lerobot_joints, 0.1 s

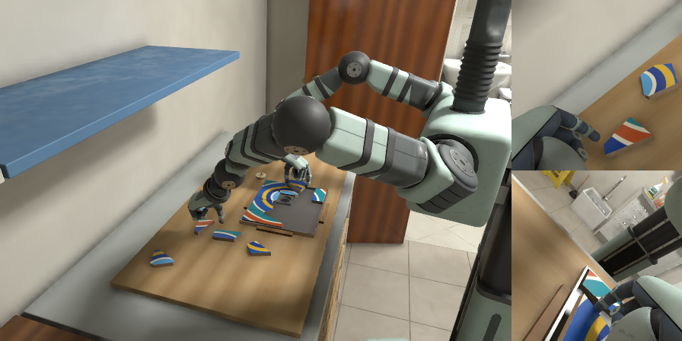R joints 116 -10 13 69 -15 -82 -151, 466 -74 50, 0 0 -100, -100 -2 0, 35, tips 12 7 105, 13 71 105, 6 37 53, -8 36 47. L joints 128 39 29 101 26 5 -16, 575 249 72, -1 -26 -97, -98 -20 6, 37, tips 12 -5 105, 13 -73 105, 5 -37 62, -8 -34 55. Torso joints 720. Base. Camera 67 920 639, 43 -78 -46, -88 -48 0
{"right_j1.pos": 115.7, "right_j2.pos": -9.8, "right_j3.pos": 12.6, "right_j4.pos": 68.7, "right_j5.pos": -14.9, "right_j6.pos": -82.3, "right_j7.pos": -150.6, "right_grip.pos": 43, "right_thumb_x.pos": 12.4, "right_thumb_y.pos": 7.0, "right_thumb_z.pos": 104.6, "right_index_x.pos": 13.2, "right_index_y.pos": 70.8, "right_index_z.pos": 105.4, "right_middle_x.pos": 5.7, "right_middle_y.pos": 37.5, "right_middle_z.pos": 52.7, "right_ring_x.pos": -8.3, "right_ring_y.pos": 35.9, "right_ring_z.pos": 47.1, "left_j1.pos": 127.6, "left_j2.pos": 39.1, "left_j3.pos": 28.9, "left_j4.pos": 101.0, "left_j5.pos": 26.1, "left_j6.pos": 5.3, "left_j7.pos": -15.6, "left_grip.pos": 46, "left_thumb_x.pos": 12.2, "left_thumb_y.pos": -5.1, "left_thumb_z.pos": 104.6, "left_index_x.pos": 12.6, "left_index_y.pos": -73.4, "left_index_z.pos": 105.3, "left_middle_x.pos": 5.2, "left_middle_y.pos": -36.8, "left_middle_z.pos": 61.9, "left_ring_x.pos": -8.3, "left_ring_y.pos": -33.8, "left_ring_z.pos": 55.1, "t1.pos": 720.3, "forward.pos": 0.0, "left.pos": 0.0, "turn_left.pos": 0.0}

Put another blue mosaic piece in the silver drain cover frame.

{"right_j1.pos": 115.7, "right_j2.pos": -9.7, "right_j3.pos": 12.6, "right_j4.pos": 68.7, "right_j5.pos": -14.8, "right_j6.pos": -82.3, "right_j7.pos": -150.5, "right_grip.pos": 24, "right_thumb_x.pos": 13.5, "right_thumb_y.pos": 22.6, "right_thumb_z.pos": 103.5, "right_index_x.pos": 14.2, "right_index_y.pos": 55.9, "right_index_z.pos": 104.2, "right_middle_x.pos": 5.7, "right_middle_y.pos": 37.0, "right_middle_z.pos": 53.3, "right_ring_x.pos": -8.2, "right_ring_y.pos": 35.4, "right_ring_z.pos": 47.4, "left_j1.pos": 127.3, "left_j2.pos": 39.4, "left_j3.pos": 28.8, "left_j4.pos": 100.5, "left_j5.pos": 31.6, "left_j6.pos": 10.9, "left_j7.pos": -3.1, "left_grip.pos": 47, "left_thumb_x.pos": 12.4, "left_thumb_y.pos": -5.5, "left_thumb_z.pos": 104.5, "left_index_x.pos": 12.1, "left_index_y.pos": -73.7, "left_index_z.pos": 105.2, "left_middle_x.pos": 5.2, "left_middle_y.pos": -36.2, "left_middle_z.pos": 61.2, "left_ring_x.pos": -8.3, "left_ring_y.pos": -33.8, "left_ring_z.pos": 55.0, "t1.pos": 720.4, "forward.pos": 0.0, "left.pos": 0.1, "turn_left.pos": 0.0}
